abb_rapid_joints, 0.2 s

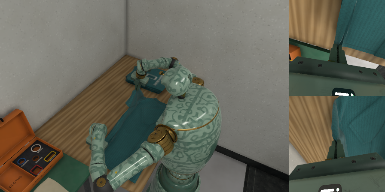R joints 91 46 -66 121 132 -132 28, 464 -193 184, 16 0 -99, -99 -2 -16, 4. L joints 66 68 -59 126 106 -109 0, 440 308 78, 17 1 -99, -99 -3 -17, 4. Torso joints 253. Base. Camera -118 885 1203, 33 -68 -66, -87 -48 6
T_ROB_R: MoveAbsJ [91.2,46.1,-66.1,120.8,131.8,-132.4,28.5], vmax, fine, tool0;
T_ROB_R: g_MoveTo 3.6;
T_ROB_L: MoveAbsJ [66.3,68.3,-59.5,126.2,105.7,-109.2,0.5], vmax, fine, tool0;
T_ROB_L: g_MoveTo 3.6;
Set_torso [252.8];
Set_base [0.0,0.0,0.0];

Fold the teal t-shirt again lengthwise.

T_ROB_R: MoveAbsJ [92.4,48.7,-66.8,127.6,132.2,-130.9,32.1], vmax, fine, tool0;
T_ROB_R: g_MoveTo 2.7;
T_ROB_L: MoveAbsJ [65.0,70.1,-59.2,129.6,102.8,-107.3,1.4], vmax, fine, tool0;
T_ROB_L: g_MoveTo 0.2;
